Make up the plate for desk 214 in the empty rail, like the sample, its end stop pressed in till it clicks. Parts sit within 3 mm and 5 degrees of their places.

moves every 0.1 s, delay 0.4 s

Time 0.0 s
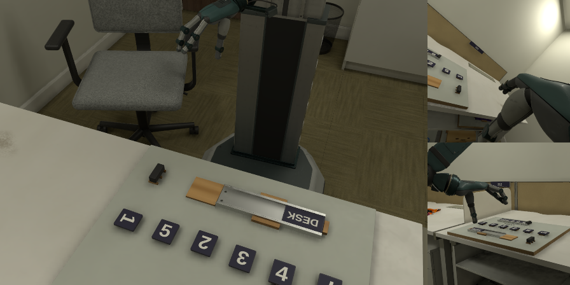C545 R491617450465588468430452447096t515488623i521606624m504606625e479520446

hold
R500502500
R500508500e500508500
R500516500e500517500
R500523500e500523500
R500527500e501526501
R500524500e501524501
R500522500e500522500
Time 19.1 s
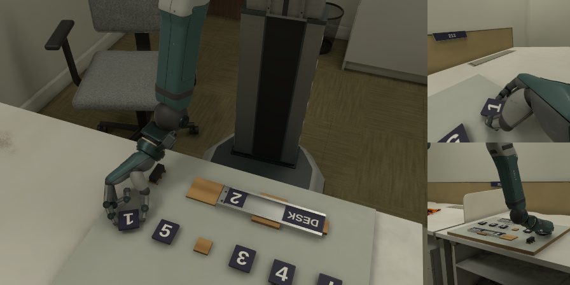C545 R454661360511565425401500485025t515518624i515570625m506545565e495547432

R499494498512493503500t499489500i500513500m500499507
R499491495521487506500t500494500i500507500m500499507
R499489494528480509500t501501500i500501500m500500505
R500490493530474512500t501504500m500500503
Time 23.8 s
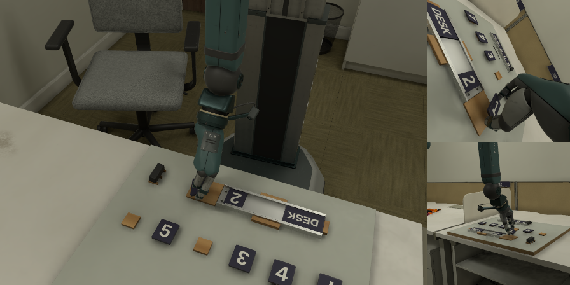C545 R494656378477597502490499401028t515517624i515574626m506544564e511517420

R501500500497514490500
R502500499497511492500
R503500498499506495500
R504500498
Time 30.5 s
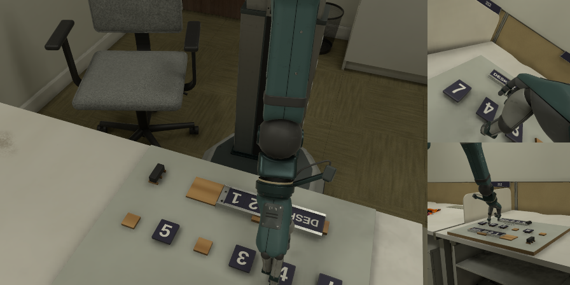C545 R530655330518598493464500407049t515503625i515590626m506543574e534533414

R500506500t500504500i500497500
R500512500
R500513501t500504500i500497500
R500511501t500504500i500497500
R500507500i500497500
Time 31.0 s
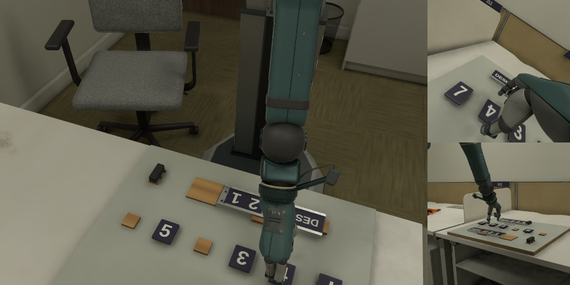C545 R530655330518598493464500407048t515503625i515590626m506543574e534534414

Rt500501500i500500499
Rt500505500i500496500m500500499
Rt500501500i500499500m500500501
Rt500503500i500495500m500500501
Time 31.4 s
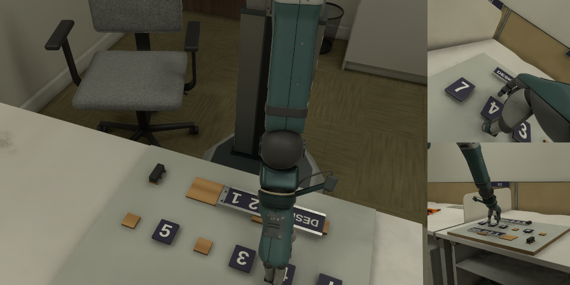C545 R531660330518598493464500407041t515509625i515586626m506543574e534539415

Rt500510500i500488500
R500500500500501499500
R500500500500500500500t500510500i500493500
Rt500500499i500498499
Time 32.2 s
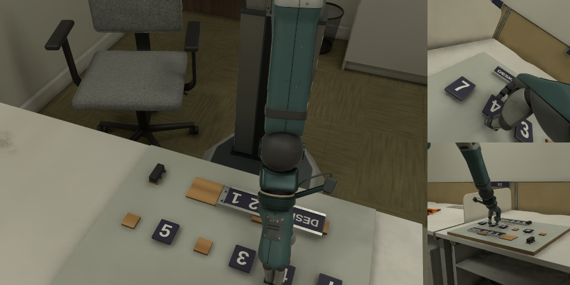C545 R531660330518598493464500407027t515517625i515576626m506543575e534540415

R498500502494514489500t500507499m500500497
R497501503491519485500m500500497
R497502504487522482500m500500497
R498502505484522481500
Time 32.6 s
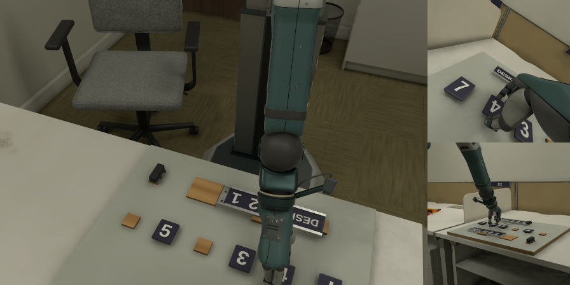C545 R530660330521597491460500408027t515517624i515574625m506543571e534539415

R499503505483519481500m500500497
R499504504483516483500
R499503503485512487500
R499502502489507491500
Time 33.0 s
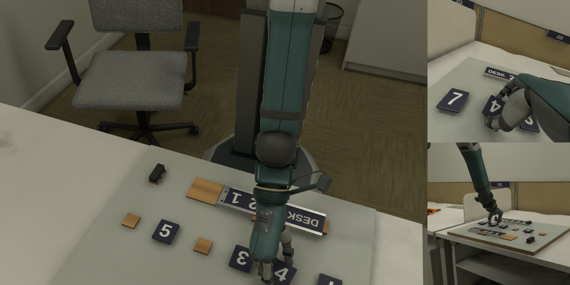C545 R530660330538585464433499426027t515517624i515574625m507544567e533541415

hold
R499501501498501499500
R499500500
R500500500
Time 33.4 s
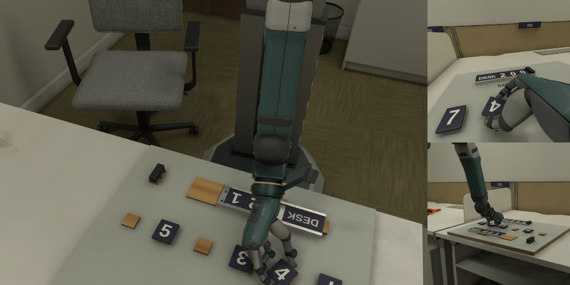C545 R530661331545566441421500439027t515517624i515574625m507544565e532548417

Rt500505500i500495500m500501500
Rt500502500i500498500
R500500500500500499500t500499500i500501500m500499500
R500500500500500500500t500497500i500503500m500499500
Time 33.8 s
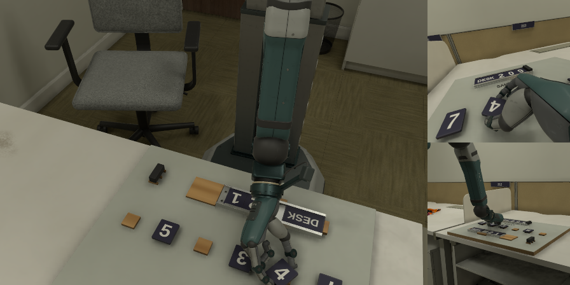C545 R530661331546565439420500440027t515517624i515574625m507544565e532549417

R500499499501499501500t500495500i500505500
R500497499505497504500t500493500i500508500m500500504
R500494498510493508500t500495500i500506500m500500506
R501491496516487516500t500498500m500500506
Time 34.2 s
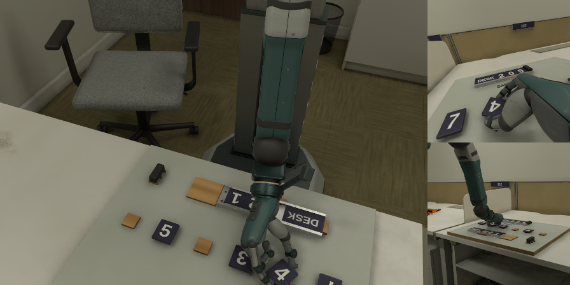C545 R530661331546565439420500440029t515516624i515576626m507544565e532549417

R502489495520480521500m500500505
R503490495521474525500
R504493495519469527500m500501502
R505496495515466527500
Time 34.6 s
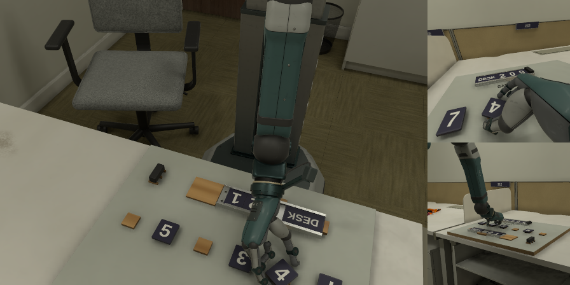C545 R530660330543575449425499434039t515510624i515583626m507543569e532542416

R505498497510464527500m500500501
R505499498506463527500
R506500500503463527500
R506502501498464527500
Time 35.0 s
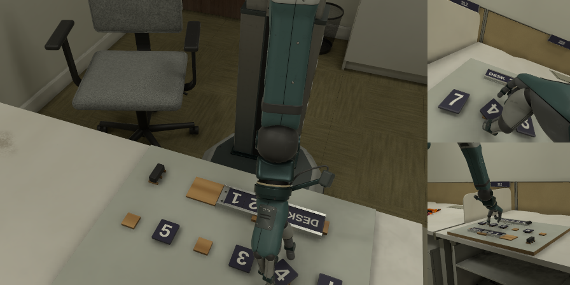C545 R530657330523597488457498410039t515510624i515584626m507544573e534536414

R506504502494465528500
R505508504491467528500
R504510505489472526500
R503509504490480521500
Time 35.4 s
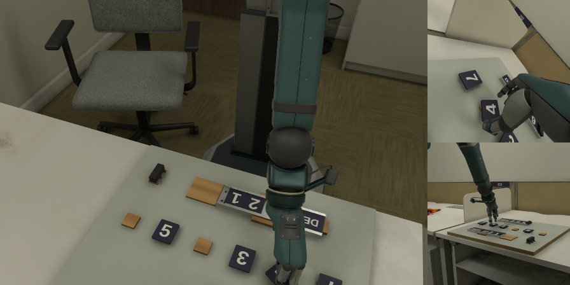C545 R531657330486599497511499401039t515510624i515584626m507543574e537536414

R502506503492487514500
R500503501496494507500
R500501501499498502500
R500500500
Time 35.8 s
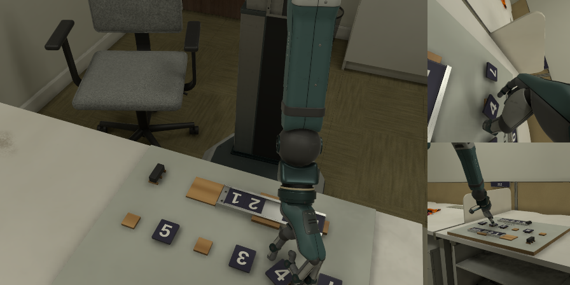C545 R532660330455585471553499415039t515510624i515584626m507543574e540539414

hold
Rt500506500i500495500
Rt500512500i500489500
Rt500511500i500488500
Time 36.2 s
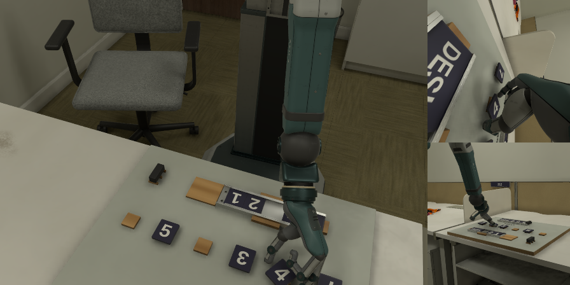C545 R532660330451578463560500420039t515510624i515584626m507543574e540540414

Rt500506500i500497500
Ri500496499m500500499
Rt501504499i501494499m500500497
R500500500500501499500i501493499
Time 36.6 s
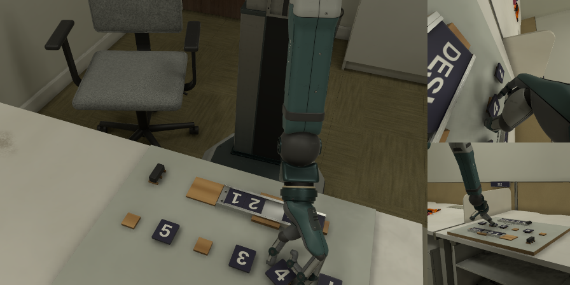C545 R532660330451579463560500420025t515519624i515574626m507543574e540540414

R499500500502503496500t501506499i501493499m500500497
R499499499505506493500t500507499m500500497
R498498497507512487500m500500497
R497498496509518482500m500500497
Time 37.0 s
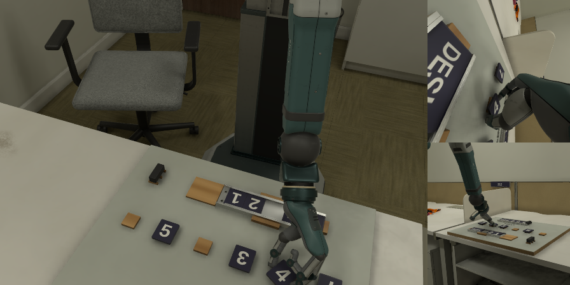C545 R532661330451579463560500420024t515519624i515573625m507543572e540540414

R496498497510522479500m500500497
R496498497509525478500
R497498497506527478500t502506499m500501498
R497499498503527479500
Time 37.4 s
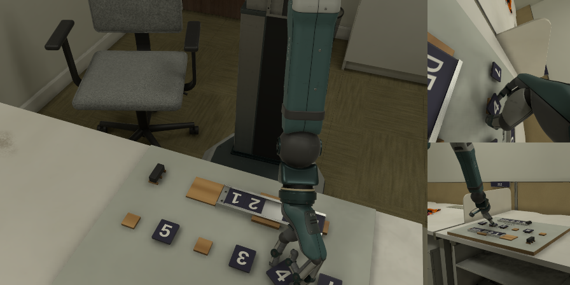C545 R532660330461590479545499411023t514520624i515573625m507543568e539539414

R496500499501528479500
R495501500499529479500
R495501502496528480500
R496501503494528480500
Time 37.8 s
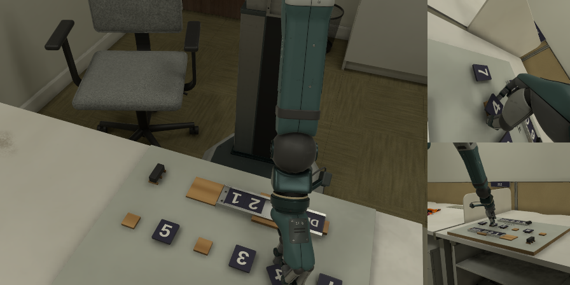C545 R531660329488599498508499400024t514519624i515572625m507544565e536539415

R496501503492528480500
R496502503490526480500
R497502504487525480500
R498502505484523479500
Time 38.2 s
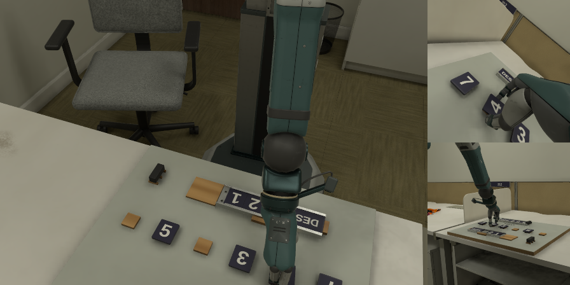C545 R531660330517598493466499406024t515520624i516572625m507544565e534539415

R498503505482521480500
R498504504482517482500
R499503503485512486500
R499502502489507491500
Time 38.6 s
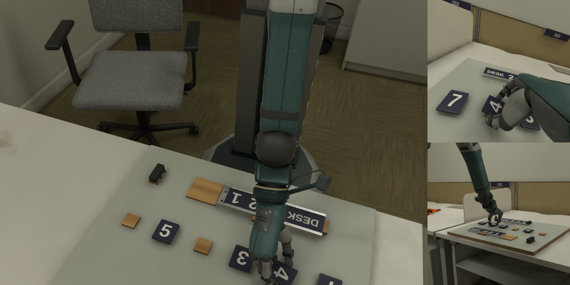C545 R530660330538586465434499425024t515520624i516572625m507544565e533541415

R499501500494503496500
hold
hold
Rt501505500i500496500m500500499
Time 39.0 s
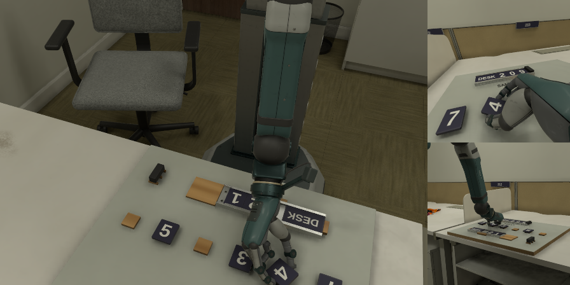C545 R530661331546567441421500439024t515520624i516572625m507544565e532548417

R499500499500501499500t500502500i500499500m500500499
R499500499500500500500t500499500i500501500m500500501
R500500499501499502500t500497500i500503500m500500501
R500498499504497505500t500495500i500505500
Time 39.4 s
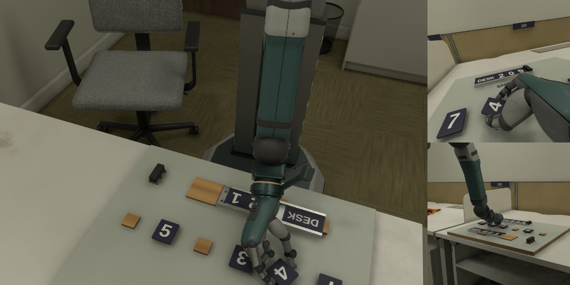C545 R530661331546565440420500440024t515519624i515572625m507544565e532548417

R500495498509494508500t500490500i500510500m500499504
R501491496516487515500t500493500m500500506
R502489495521480521500t500496500m500500506
R503490495521474525500m500500504
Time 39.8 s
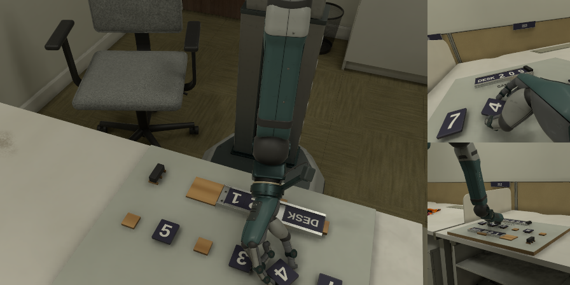C545 R530660331545570444422499437030t515515624i515577626m507544566e532547417

R504493495518469527500m500500503
R504495496514466527500
R505497497511465527500
R505499498507464527500
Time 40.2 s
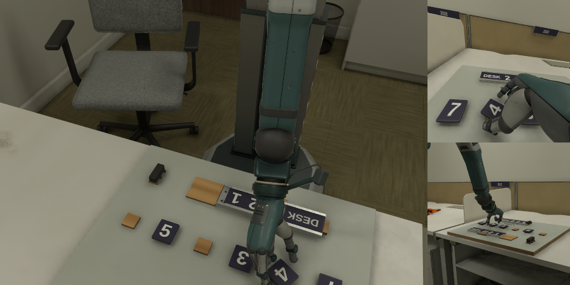C545 R530657330530593479446498416039t515509624i515584625m507544573e533537414

R506501500503463527500
R506502501498463528500
R506504502494465528500
R505508504491468528500
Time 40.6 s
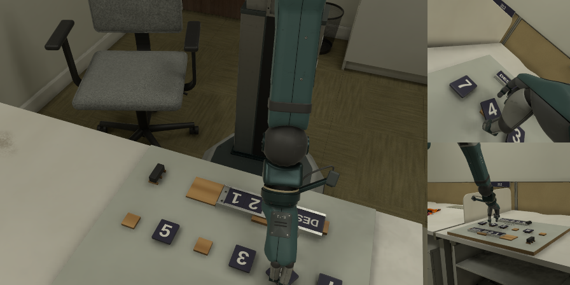C545 R531657330500600499490499401040t515509624i515584625m507544574e535536414

R504510505489472526500
R503509504490479521500
R502506503492487514500
R500503501496494507500
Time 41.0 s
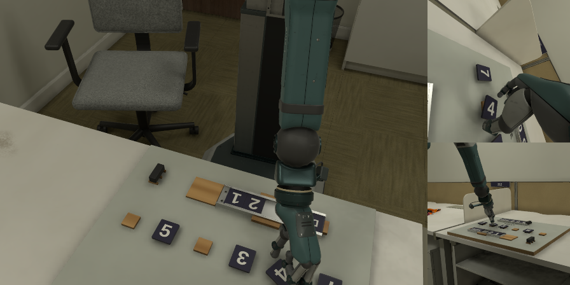C545 R532658330464592482541498409040t515509624i515584625m507544574e538536414

hold
hold
hold
Rt500512500i500488500
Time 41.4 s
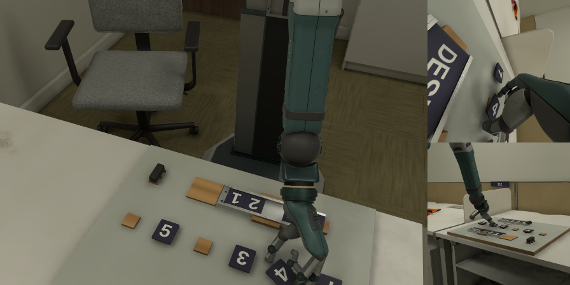C545 R532660330450579463560500420040t515509624i515584625m507544574e540540414

hold
Rt500511500i500488500
Rt500499500i500498500
Rt501502500i501494499m500500499
Rt501505499i501493498m500500497
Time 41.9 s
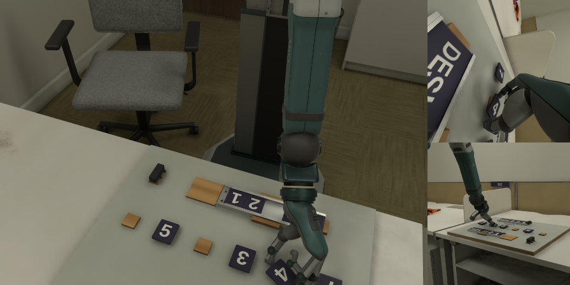C545 R532660330451579463560500420028t515517624i515576626m507544574e540540414

Rt501509499i501492499
Rt500509499m500500497
Rt500508499m500500497
Rm500500497
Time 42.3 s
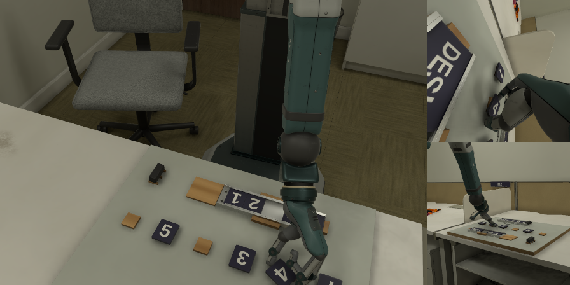C545 R532660330451579463560500420028t515515625i515574625m507544573e540540414

Rt500507499m500500497
R500498501
R500493501m500500497
R496488505500501499500
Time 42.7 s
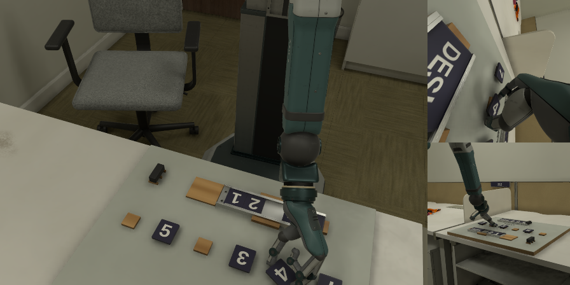C545 R532660330451579463560500420028t515516624i515574626m507544569e540540414

R491485511501504497500
R483486520502508494500
R475490530503512492500
R470495538504515490500
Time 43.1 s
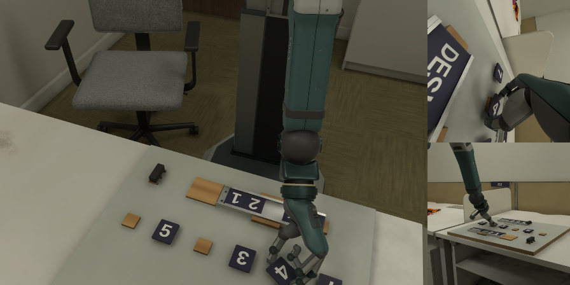C545 R531658331451579463559500420028t515516624i515574626m507544565e540537414

R466498541505517489500
R465498542505519488500
R464498543504520488500
R464499543503520489500
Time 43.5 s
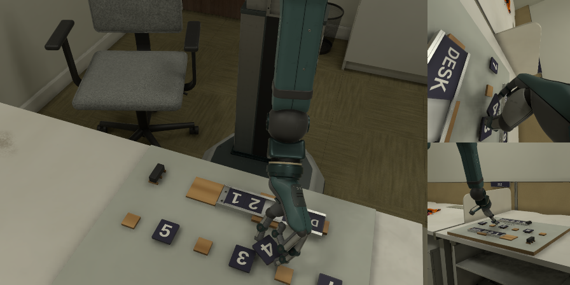C545 R522654344455586474545497411028t515516624i515574626m507544565e534526413

R464499542503520489500
R467501539503519490500
R472504533503516492500
R479509524502512494500
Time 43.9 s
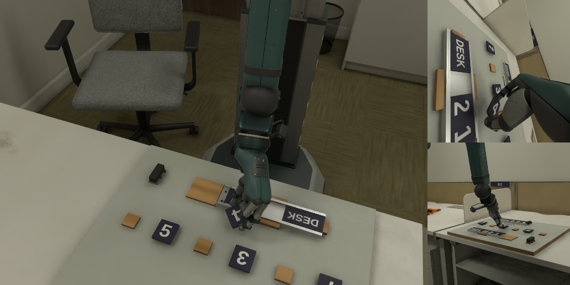C545 R508653362466594491518497402028t515516624i515574626m507544565e523518416

R486512515501509496500
R492512508500508495500
R495508504499511493500
R497504502498514491500
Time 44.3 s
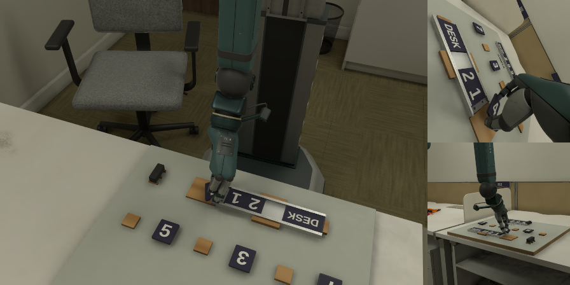C545 R498655376477597501494500400028t515516624i515574626m507544565e513516419

R498502501497516489500
R499501500497515490500
R501500499497512492500
R503500498498508495500
